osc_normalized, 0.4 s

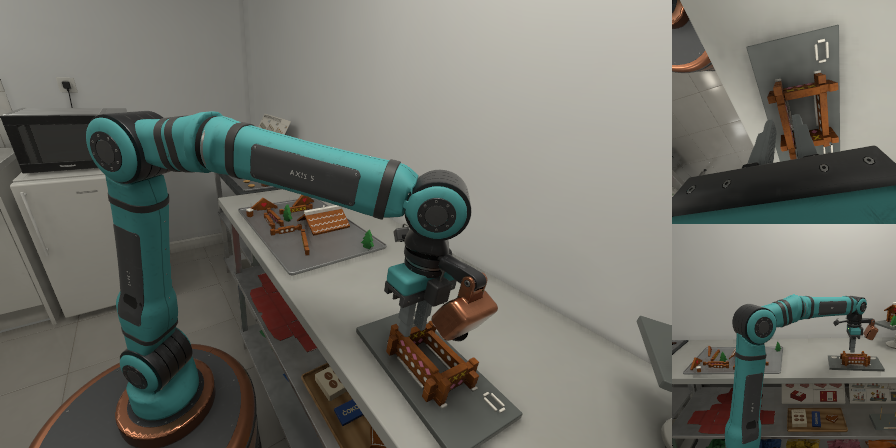R 276 -611 102, 0 0 -100, 92 -40 0, 24. Camera -132 -738 473, 73 54 -42, 62 -79 5

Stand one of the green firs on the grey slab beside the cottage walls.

[0.255, 0.534, 0.024, -0.005, 0.007, 0.073, 0.49]
